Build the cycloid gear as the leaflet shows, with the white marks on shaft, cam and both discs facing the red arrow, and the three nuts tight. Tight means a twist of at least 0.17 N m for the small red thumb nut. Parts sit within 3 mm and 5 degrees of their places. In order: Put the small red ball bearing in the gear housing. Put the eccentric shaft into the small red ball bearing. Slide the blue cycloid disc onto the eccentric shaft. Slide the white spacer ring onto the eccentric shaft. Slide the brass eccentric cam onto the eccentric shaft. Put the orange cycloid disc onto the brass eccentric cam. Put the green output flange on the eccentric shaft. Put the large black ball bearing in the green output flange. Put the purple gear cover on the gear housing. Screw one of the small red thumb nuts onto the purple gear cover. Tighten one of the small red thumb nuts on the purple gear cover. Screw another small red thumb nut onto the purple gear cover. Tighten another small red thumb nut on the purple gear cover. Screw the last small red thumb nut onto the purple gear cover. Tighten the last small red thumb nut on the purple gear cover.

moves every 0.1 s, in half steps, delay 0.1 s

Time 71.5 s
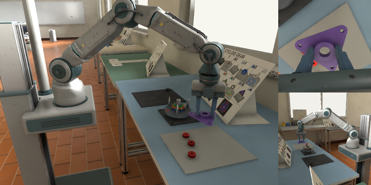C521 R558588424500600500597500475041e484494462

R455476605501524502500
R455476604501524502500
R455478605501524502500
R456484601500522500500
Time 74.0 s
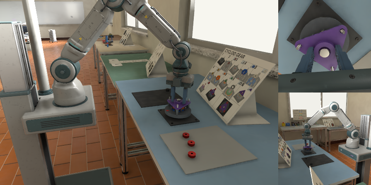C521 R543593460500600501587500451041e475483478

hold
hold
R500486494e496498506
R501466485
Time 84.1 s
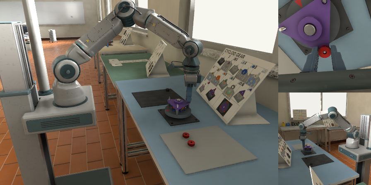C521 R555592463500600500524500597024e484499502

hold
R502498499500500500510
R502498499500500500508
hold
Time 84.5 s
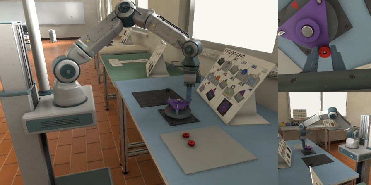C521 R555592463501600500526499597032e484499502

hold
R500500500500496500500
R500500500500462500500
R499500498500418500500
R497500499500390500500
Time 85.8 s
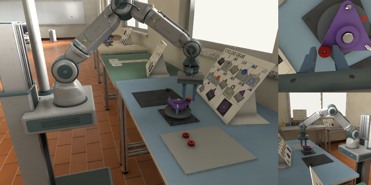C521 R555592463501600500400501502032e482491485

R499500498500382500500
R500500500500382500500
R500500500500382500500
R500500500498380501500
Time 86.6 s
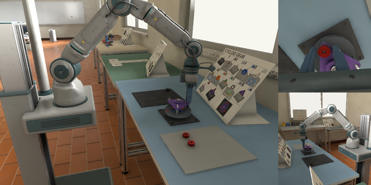C521 R555592463500600500496500400032e480489472

R500500500500380500500
R500500500500382500500
R500500500500382500500
R498500501500382500500
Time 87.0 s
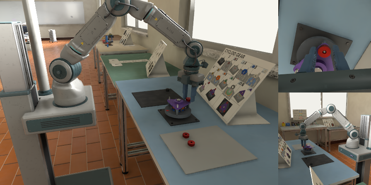C521 R555592463500600500578500437032e480489464

R500500500499380498500
R500500500499380498500
R500500500500380500500
R500500500500382500500
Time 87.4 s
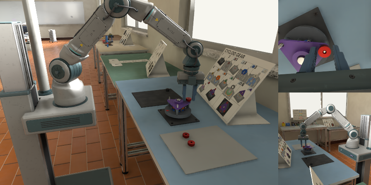C521 R555592463501600500599499515032e479490456

R500500500500382500500
R498500501500382500500
R500500500500382500500
R499500498499380498500
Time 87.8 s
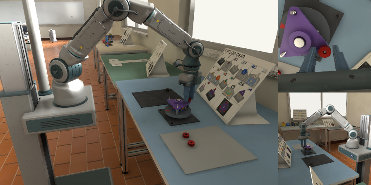C521 R555592463500600500564500577032e479492451

R499500498499384498500
R500500500500418500500
R501500502500462500500
hold
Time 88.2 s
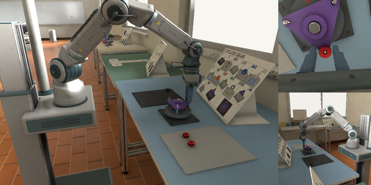C521 R555592463501600500492500600032e479494444

hold
hold
hold
R500500500500502500468
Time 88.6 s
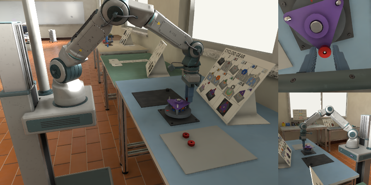C521 R555592463501600500491500600032e479494444

hold
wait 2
R500500500500502500500
R500500500500536500500
R500500500501582502500
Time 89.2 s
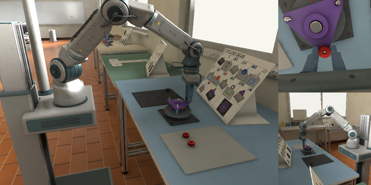C521 R555592463501600500492500600024e479494444

R500500500501610502500
R500500500500618500500
R499500498500618500500
R499500498500620500500
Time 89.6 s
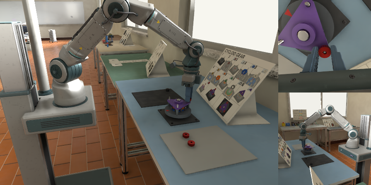C521 R555592463500600500563500578024e479491452

R499500498500620500500
R499500498500620500500
R499500498500618500500
R499500498500618500500
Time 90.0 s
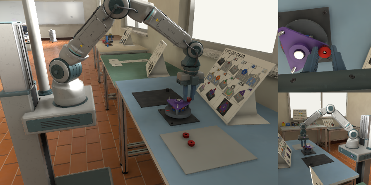C521 R555592463501600500600499506024e479489459

R499500498500620500500
R499498498500620500500
R499498498501620502500
R499498498501618502500
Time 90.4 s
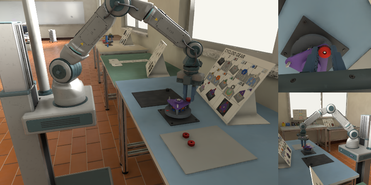C521 R555592463501600500572500430024e480489466

R499498498500618500500
R499498498500620500500
R499498498500620500500
R497498499500620500500
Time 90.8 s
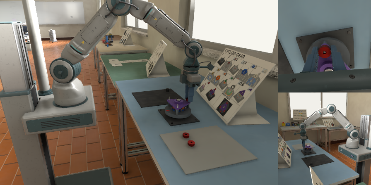C521 R555592463501600500497500400024e481489473

R497498499500618500500
R497498499501618502500
R498498501503618501500
R500498500502620499500
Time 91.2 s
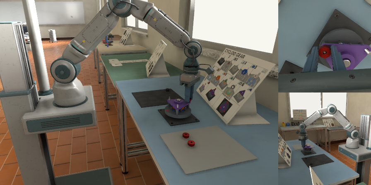C521 R555592463500600500425500434024e481490480

R500498500500620500500
R500498500500620500500
R500498500500618500500
R500496500500618500500
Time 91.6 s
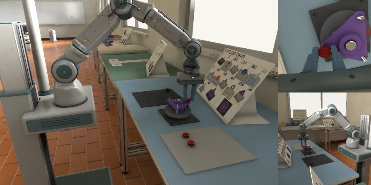C521 R555593463500600500401500512024e482492488

R500496500500618500500
R500496500500620500500
R500496500499620498500
R500496500499620498500
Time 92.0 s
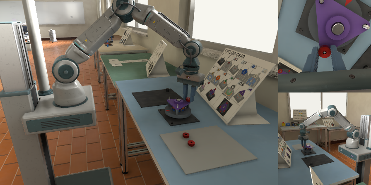C521 R555593463500600501442500581024e483495495

R502496499500618500500
R502496499500616500500
R502496499499582498500
R502496499499538498500
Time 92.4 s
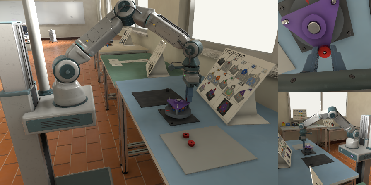C521 R555593463500600501518499598024e485499501

hold
hold
R502496499500498500510
R502496499500498500508
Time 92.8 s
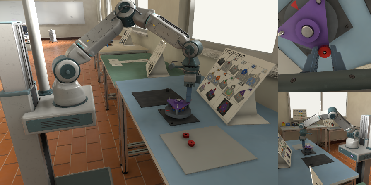C521 R555593463500600500526500596024e485499502

R500498500500496500500
R497502499500462500500
R497502499500418500500
R499500498500390500500
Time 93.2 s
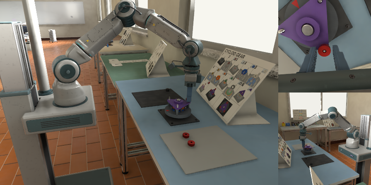C521 R555592463501600500510500600032e484497499

R500500500500382500500
R501500502498380501500
R500500500498380501500
R500500500500380500500
